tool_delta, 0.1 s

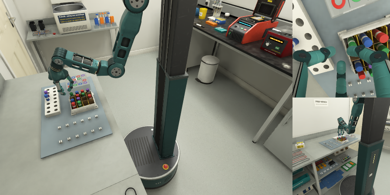R -467 607 762, 1 100 1, 91 0 -42, 25, tips 0 -21 152, 18 10 152, -18 10 153. Base. Camera 705, 0 65 76, 100 0 0

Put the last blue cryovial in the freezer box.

R473450499501500500501t500500500i500500500m500500500 B500500500
